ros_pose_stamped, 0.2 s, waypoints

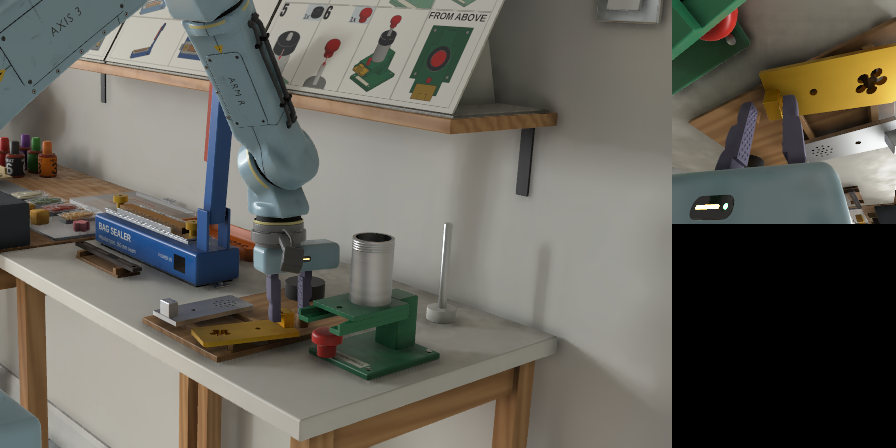R 583 71 41, -2 -8 -100, -96 28 -1, 29. Base. Camera -140 -811 425, 66 72 -23, 74 -67 5
pose: {position: {x: 0.5831, y: 0.0705, z: 0.0412}, orientation: {x: 0.600, y: -0.799, z: 0.028, w: 0.032}}
gripper: {position: 0.0285}
base: {forward: 0.0000, left: 0.0000, turn_left: 0.000}

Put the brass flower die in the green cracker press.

pose: {position: {x: 0.5850, y: 0.0695, z: 0.0362}, orientation: {x: 0.600, y: -0.799, z: 0.028, w: 0.031}}
base: {forward: 0.0000, left: 0.0001, turn_left: 0.000}
